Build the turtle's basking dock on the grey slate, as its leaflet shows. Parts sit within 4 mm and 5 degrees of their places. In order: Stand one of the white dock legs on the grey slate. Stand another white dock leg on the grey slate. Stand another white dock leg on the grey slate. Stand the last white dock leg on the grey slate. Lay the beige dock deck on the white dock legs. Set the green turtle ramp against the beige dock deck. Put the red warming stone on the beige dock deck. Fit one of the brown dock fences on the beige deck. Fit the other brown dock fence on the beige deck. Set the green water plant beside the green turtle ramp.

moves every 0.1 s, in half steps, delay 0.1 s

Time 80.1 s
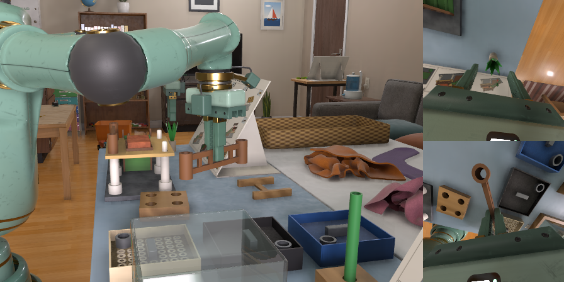C512 R501550453503600499574497432007e468506386 L466561618499600500481500598066e395499613

R444494619502456502500e566512588
R444494619500456500500
R444492619500456500500
R444492619502456502500
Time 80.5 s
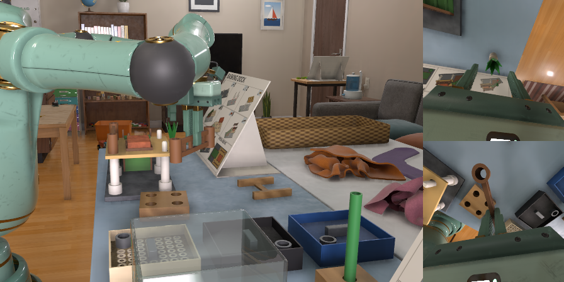C512 R489549478503600499591497460007e483508405 L466561618499600500481500598066e395499613

R444492619502456502500
R444492619500456500500
R444492618500456500500
R447494614502458500500
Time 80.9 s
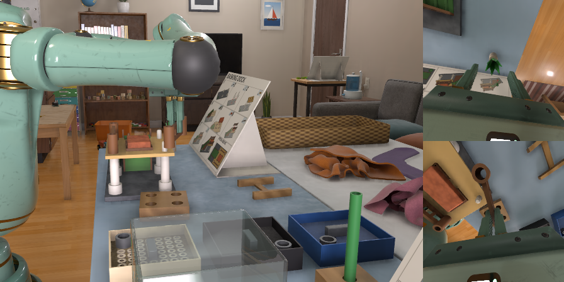C512 R478548504502600499600498491007e492507432 L466561618499600500481500598066e395499613

R451494607502460500500
R462494582502470500500
R473496554502480500500
R487498526502490500500
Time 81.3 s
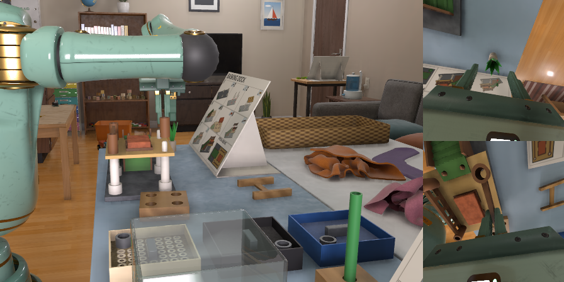C512 R469547524502600500599498516007e492504455 L466561619499600500481500598066e395499613

hold
hold
hold
R500508500
R500516500502500502500
